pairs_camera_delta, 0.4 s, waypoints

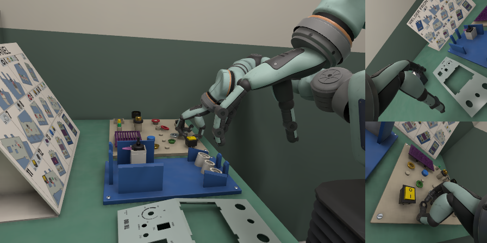R 19 52 814, -7 95 29, -96 -15 24, 7, tips 14 24 91, 15 51 92, 5 37 62. L 95 18 346, -6 95 30, 99 1 15, 81, tips 13 10 103, 18 -89 104, 3 -90 105. Base. Camera 294, 7 -95 -29

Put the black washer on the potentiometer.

R: position x=+1 y=-4 z=-1 grip=-7 thumb thumb_x=+1 thumb_y=+4 thumb_z=-2 index index_x=+1 index_y=-4 index_z=-2 middle middle_x=+0 middle_y=+0 middle_z=-4 | L: position x=+0 y=+0 z=+0
